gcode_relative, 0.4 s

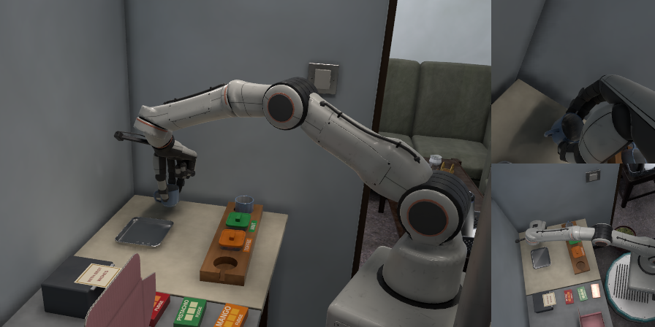R 837 -92 76, -2 0 -100, 32 -95 0, 49, tips 21 32 176, 33 102 178, 9 102 178, -14 58 83, -30 58 75. Base. Camera -96 914 708, 51 -78 -37, -83 -56 4

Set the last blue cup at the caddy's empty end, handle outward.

G91 G1 X-65.6 Y32.0 Z28.6 A0.1 B-0.3 C11.2 S34.2
M100 (ring) -0.5 2.3 -2.7
M100 (little) -1.1 1.9 -2.5
